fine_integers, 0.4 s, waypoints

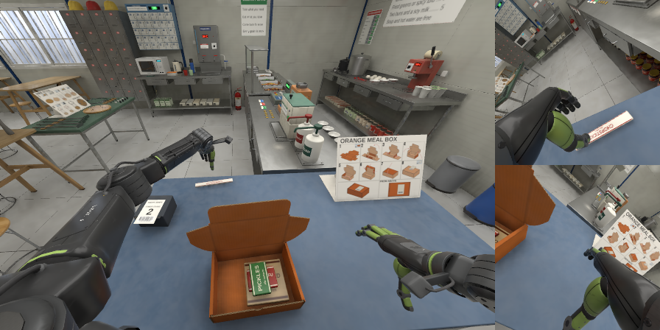R 383 -251 156, -1 1 -100, 94 35 -1, 96, tips 15 -36 106, 21 130 107, 4 130 108, -13 131 104, -31 125 83. L 694 380 128, -1 0 -100, -88 -48 1, 55, tips 15 -12 124, 21 -82 125, 4 -82 125, -12 -83 122, -27 -84 109. Base. Camera 118 17 627, 75 23 -61, 29 -96 -1
38259,-25056,15555,-17841,-25697,32,9600,1526,-3611,10592,2101,12986,10720,413,13005,10815,-1281,13085,10411,-3076,12520,8297,69395,38020,12794,26963,-16052,-138,5462,1461,-1217,12421,2131,-8177,12517,414,-8181,12514,-1241,-8292,12200,-2745,-8439,10937,0,0,0

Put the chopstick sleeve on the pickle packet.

37604,-24497,15957,-17898,-25782,35,9600,1501,-3629,10671,2096,12934,10748,422,12981,10822,-1276,13087,10405,-3041,12546,8299,68679,38666,13041,26967,-16020,31,5461,1453,-1208,12420,2128,-8180,12514,415,-8168,12489,-1244,-8333,12199,-2753,-8409,10953,-239,92,6
